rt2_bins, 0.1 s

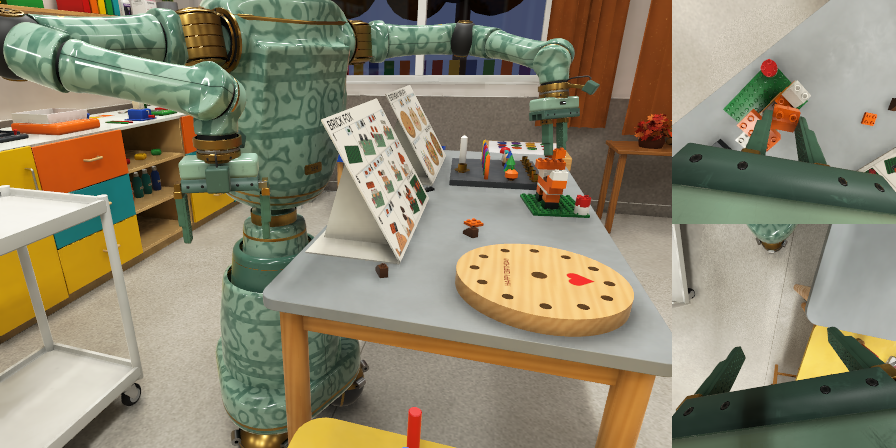R 334 -388 852, -1 0 -100, 68 74 0, 110. L 598 378 892, 18 -9 -98, -45 -90 0, 31. Base. Camera 896 -775 1110, -61 71 -35, 76 65 -1

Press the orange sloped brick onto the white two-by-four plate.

0 128 128 128 128 128 128 0 123 140 128 128 127 104 255 128 128 128
